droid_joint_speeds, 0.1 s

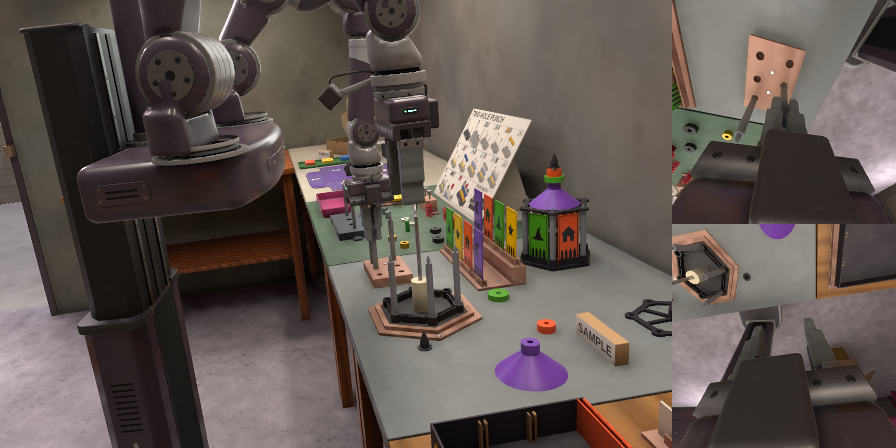R joints 8 1 34 118 0 27 -17, 333 -229 297, 0 0 -100, 14 -99 0, 52. L joints 9 32 51 105 -1 -7 -87, 304 225 101, 0 0 -100, -98 -18 0, 10. Torso joints 853. Base. Camera 250 -988 475, -2 96 -27, 99 -1 -11

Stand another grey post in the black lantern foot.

[0.01, -0.01, 0.00, 0.01, 0.00, -0.01, -0.01, 0.45, -0.04, -0.54, -0.14, 0.43, -0.01, 0.24, 0.05, 1.00, 0.001, 0.000, 0.000, 0.00]
